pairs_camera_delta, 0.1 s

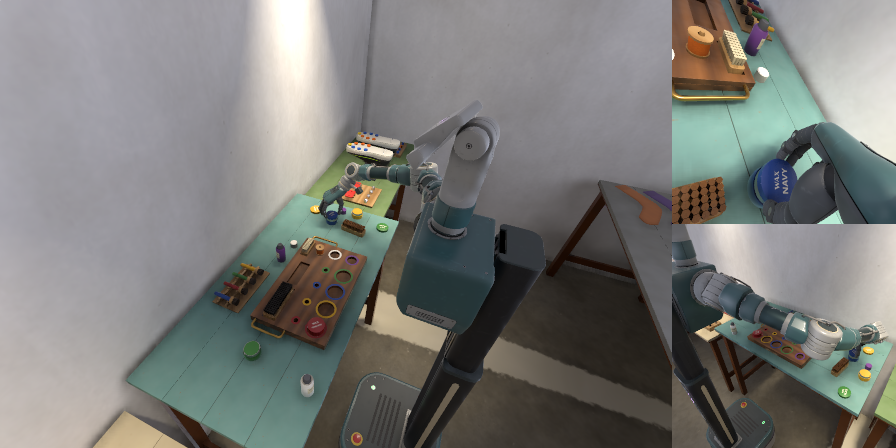R -19 -47 1458, -4 76 65, -96 16 -25, 47, tips 15 14 124, 24 76 125, 6 77 125, -10 43 56, -22 42 51. Base. Camera 1754, 3 -76 -64

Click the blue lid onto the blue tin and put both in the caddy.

position x=-1 y=+5 z=+5 grip=-15 thumb thumb_x=+2 thumb_y=+25 thumb_z=-5 index index_x=-1 index_y=-11 index_z=-2 middle middle_x=-1 middle_y=-13 middle_z=-3 ring ring_x=-1 ring_y=+0 ring_z=+0 little little_x=+0 little_y=+0 little_z=+0 | base forward=+0 left=+0 turn_left=+0.0
